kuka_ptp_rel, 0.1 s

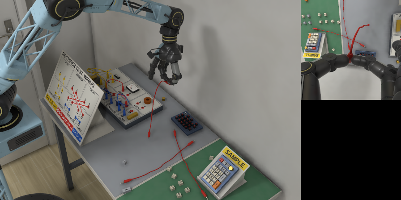R joints 40 33 30 91 -31 69 -79, 681 -284 356, -16 -19 -97, 16 96 -22, 3, tips 0 -16 157, 30 94 176, 0 11 161, -30 95 176. Torso joints 581. Base. Camera -204 -1207 1358, 49 58 -65, 76 -64 1

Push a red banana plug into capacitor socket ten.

PTP_REL {A1 -0.83, A2 0.73, A3 -0.11, A4 -0.37, A5 -1.42, A6 0.95, A7 -1.68}
GRIP(0.0)
SET_thumb({thumb_x 0.0, thumb_y 1.0, thumb_z -1.0})
SET_middle({middle_x 0.0, middle_y -1.0, middle_z -1.5})
